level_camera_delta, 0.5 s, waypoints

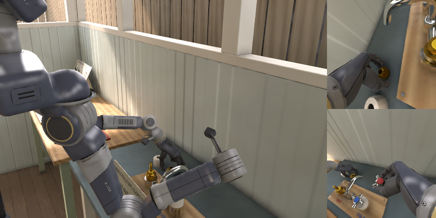R 159 520 823, -42 70 57, 80 0 59, 12, tips 14 27 124, 15 64 125, 6 45 62, -10 43 55, -22 42 51. L 32 721 1147, 0 100 0, -95 0 33, 54, tips 15 -12 124, 24 -81 125, 7 -81 125, -10 -41 66, -22 -39 60. Base. Camera 740, 0 35 94, 100 0 0

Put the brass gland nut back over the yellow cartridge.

R500500500500500500488t504538483i508461478m500500500r500500500l500500500 L500500500500500500468t500488499i500508500m500508500r500500500l501500500 B500500500
